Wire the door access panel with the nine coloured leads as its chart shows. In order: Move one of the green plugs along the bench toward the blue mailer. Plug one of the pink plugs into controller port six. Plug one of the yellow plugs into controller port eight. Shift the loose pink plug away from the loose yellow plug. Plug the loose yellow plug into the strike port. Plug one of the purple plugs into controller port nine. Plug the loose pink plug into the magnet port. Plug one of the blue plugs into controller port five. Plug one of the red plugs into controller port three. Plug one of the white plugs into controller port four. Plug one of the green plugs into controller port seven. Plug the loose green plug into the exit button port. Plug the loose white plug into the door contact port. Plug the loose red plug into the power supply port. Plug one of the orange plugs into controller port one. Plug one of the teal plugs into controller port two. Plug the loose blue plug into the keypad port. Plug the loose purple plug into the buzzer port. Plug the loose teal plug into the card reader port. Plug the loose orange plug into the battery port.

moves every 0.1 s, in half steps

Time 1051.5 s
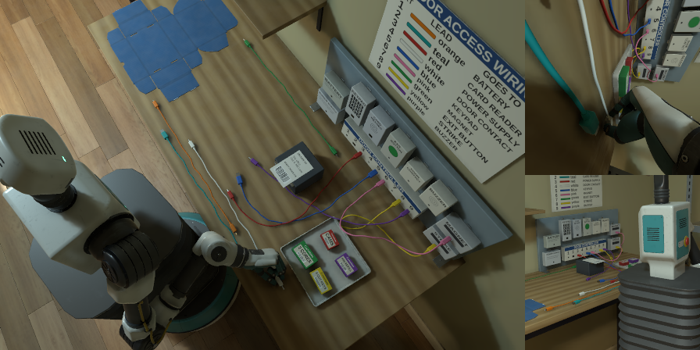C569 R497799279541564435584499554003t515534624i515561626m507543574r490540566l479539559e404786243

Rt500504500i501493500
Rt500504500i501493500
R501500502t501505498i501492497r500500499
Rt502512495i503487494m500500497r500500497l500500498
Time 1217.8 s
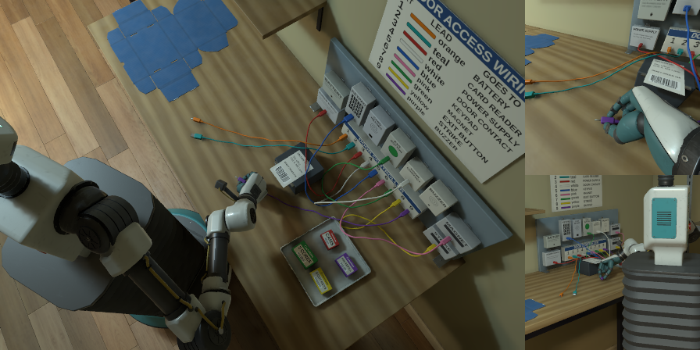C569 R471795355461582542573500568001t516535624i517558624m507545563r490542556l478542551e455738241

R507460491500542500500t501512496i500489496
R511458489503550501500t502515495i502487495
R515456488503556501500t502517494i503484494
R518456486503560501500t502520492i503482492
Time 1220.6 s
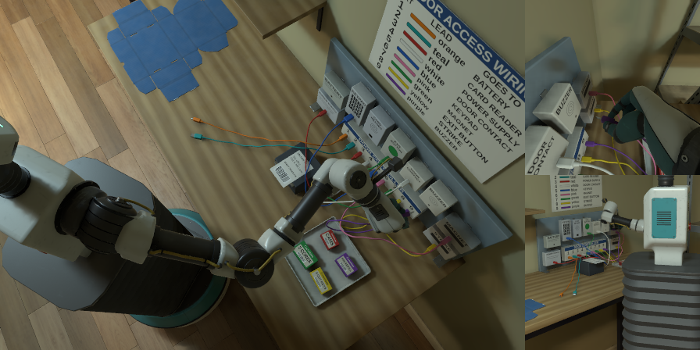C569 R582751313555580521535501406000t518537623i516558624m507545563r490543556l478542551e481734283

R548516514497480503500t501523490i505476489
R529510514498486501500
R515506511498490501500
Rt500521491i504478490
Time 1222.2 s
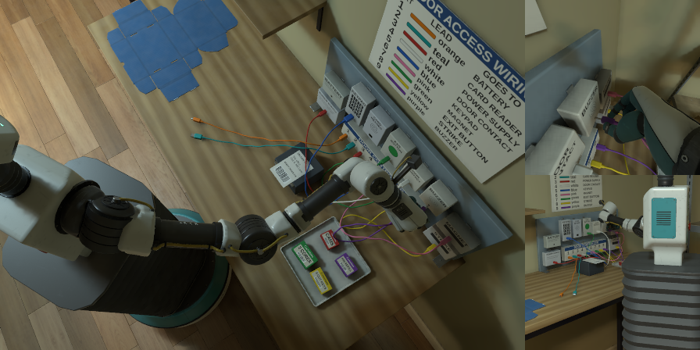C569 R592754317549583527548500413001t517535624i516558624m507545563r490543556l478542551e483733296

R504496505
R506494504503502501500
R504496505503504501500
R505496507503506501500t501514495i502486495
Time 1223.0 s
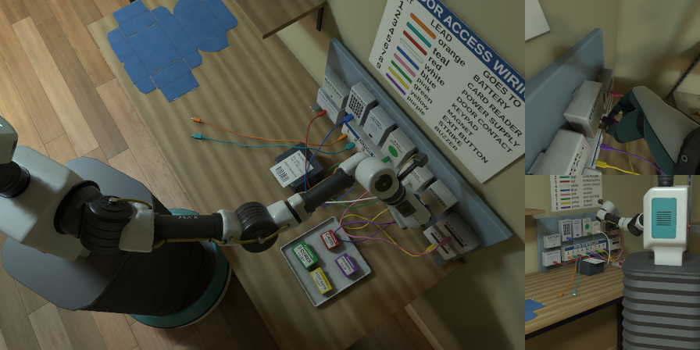C569 R594754318548583527546502411000t516536624i516558625m507545563r490543556l478542551e484731302

Rt504525489i505475488
hold
hold
R501496504500502500500t505529486i506471485
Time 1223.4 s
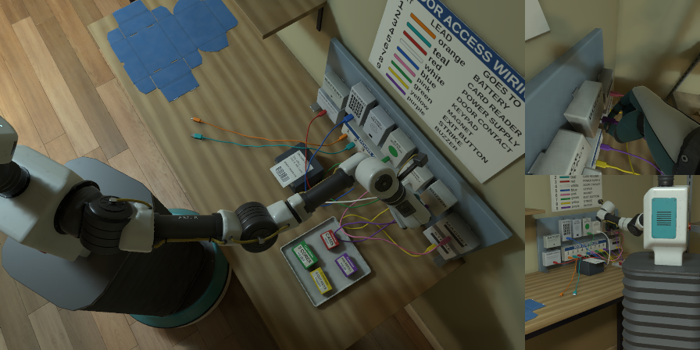C569 R594754318548583527546502411000t516537624i516558625m507545563r490543556l478542551e484731302

R503496507502504499500t506531484i507469483
R504496511503504501500t506532484i507468483
R505498513503504501500i507468482
R507498512504506500500
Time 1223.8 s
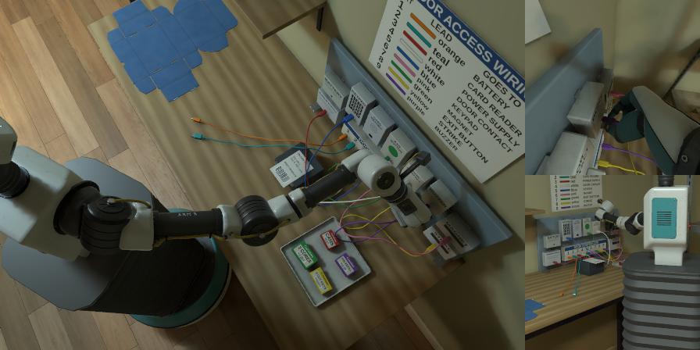C569 R595753319548584526543504410000t516537624i516558625m507545563r490543556l478542551e484728307

R507498512504506500500
R506498515504506500500
R506498517504504500500
R506498517
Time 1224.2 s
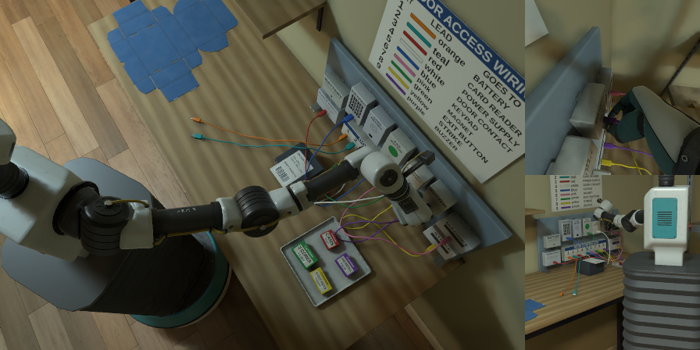C569 R596753319548584526539506408000t513538623i516559625m507545563r490543556l478542551e485725311

R506500515502500499500t510530485
hold
Rt507531484i507468483
hold
R502500512
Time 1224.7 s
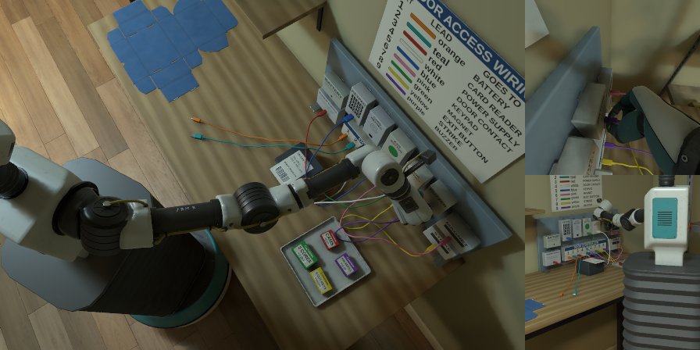C569 R596753320548584526538507408000t512539623i516559625m507545563r490543556l478542551e485723313

R498498507
R496498500
R492498497
R492496497500500500500
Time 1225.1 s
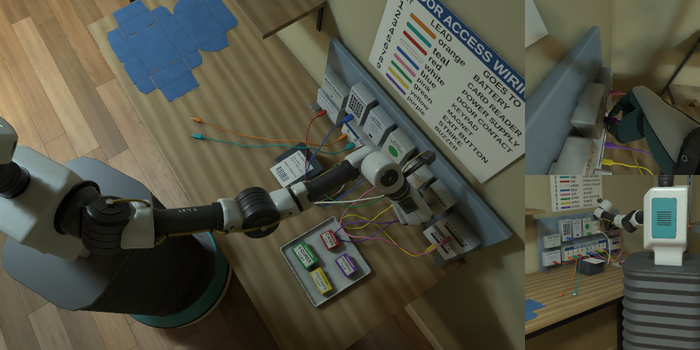C569 R596753320549583527539507408000t513539623i516559625m507545563r490543556l478542551e485726310

R493496498
R493496498
Rt505524489i505474488
Rt504516494i504481493m500501499r500501499l500500499
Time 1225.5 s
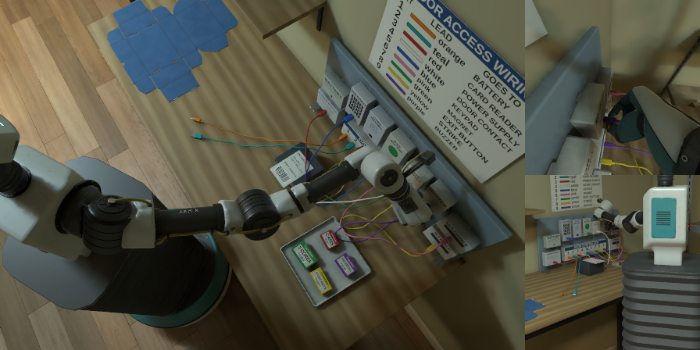C569 R596753320548583526538507408000t513538623i516559625m507545563r490543556l478542551e485727309

Rt502511497i502487496
Rt501504499i500495499m500500499r500500499l501500500
Rt499500500i498501500m500499501r500499501l500500501
Rt499498499i499503499
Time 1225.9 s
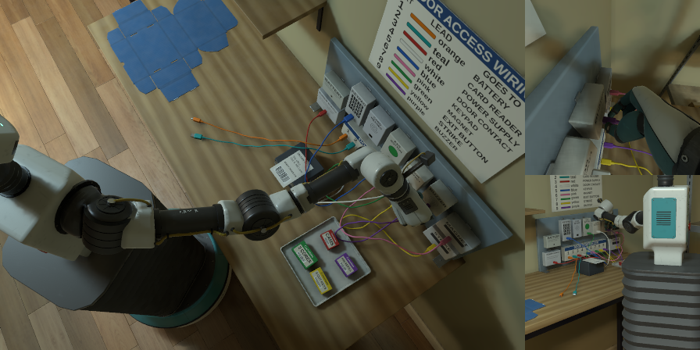C569 R595753319548583526538507408002t514536624i516560626m507545562r490543555l478542551e485727309

hold
hold
R495492498
R487480494i500499500
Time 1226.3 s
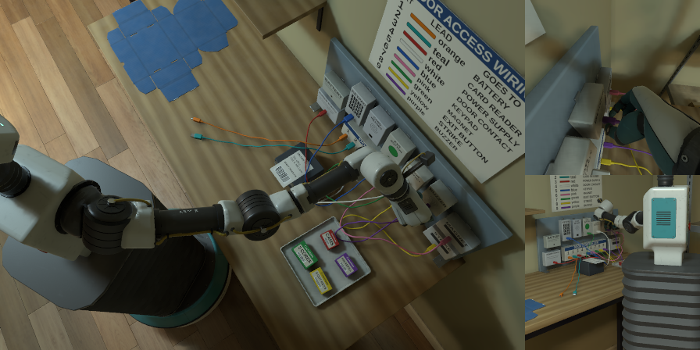C569 R595753319548584526538507408004t513535623i516563624m507545563r490543556l478542551e484727309

R478464493498498501500
R459454499497492503500t501497500m500500502r500500501l501499501
R442452512496482506500t501493501i500503501m500498503r500500503l501498502
R422462532493470509500m500499507r500499503l500499503
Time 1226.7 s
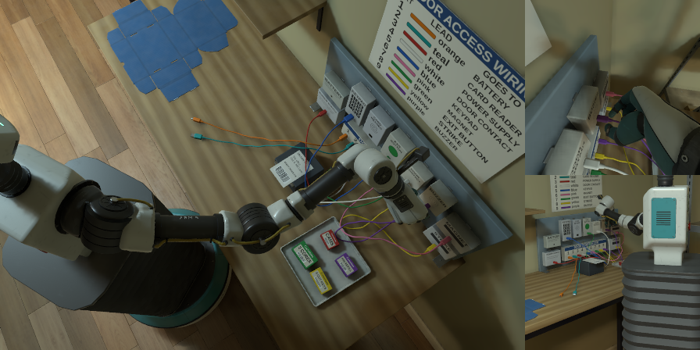C569 R589746320545585527543506410006t514532623i516563625m507544564r490542557l478541552e484730299

R412474549492460512500t501495501i499504500m500500505r500497504l501498505
R406484562490450513500i499502500m500500504r500498506l500499503
R409488565490444513500m500500502
R413492564489442515500m500500502r500500504l500500502
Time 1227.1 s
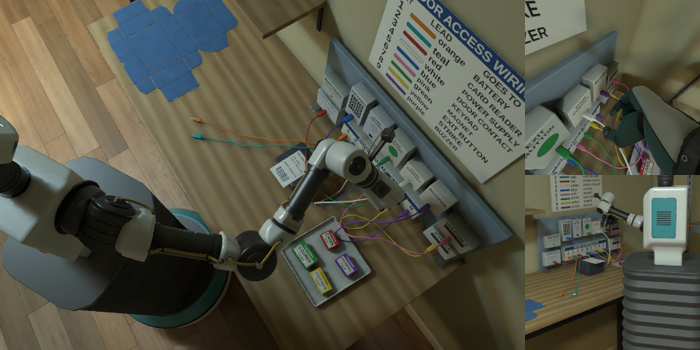C569 R571743331530590533569504427012t515528624i515567625m507543570r490540563l478540556e482732284

R418496560489440517500m500500502
R425498555489440517500m499500502r500500502
R432500552489440517500m499500502l501500502
R437500552493440516500m500500502
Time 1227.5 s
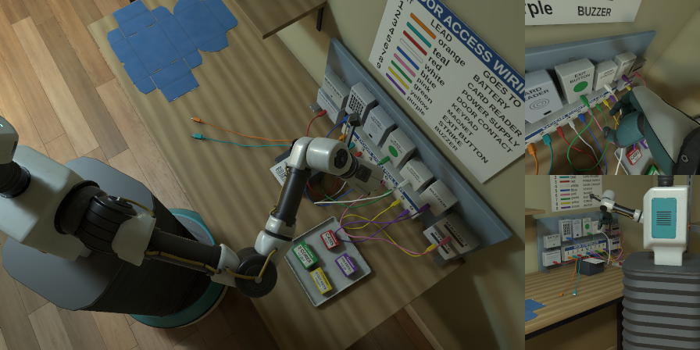C569 R555743342506594532591508460013t515527624i515567625m506543572r490540566l478540558e483726275

R439502553497440514500m500500502
R445500553501442513500m500501502
R448498554505440513500
R451498555509440512500
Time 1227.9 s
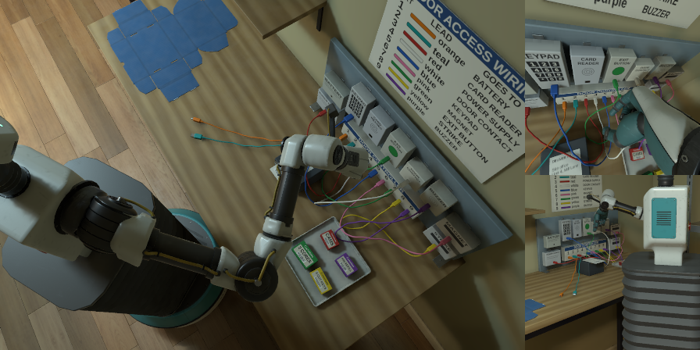C569 R542744352484594529599517501013t515527624i515567625m506543574r490540566l479540559e484723273

R452496553510442509500
R448498550513442506500
R444500549515442505500
R439502547517442506500
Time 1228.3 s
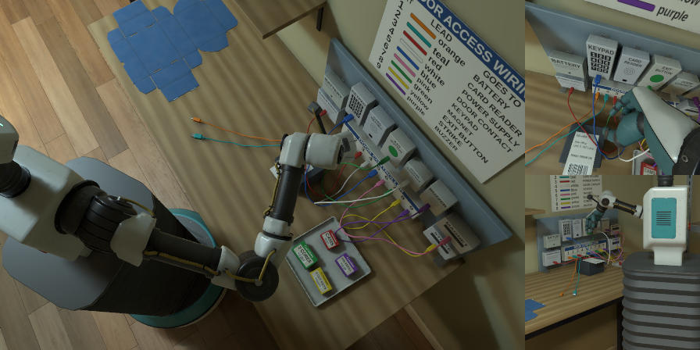C569 R532745362468591526589520541013t515527624i515567625m506544574r490540566l479540559e484722273

R431506548519442505500
R422504543523444504500
R414502539524446501500
R412496534524450501500
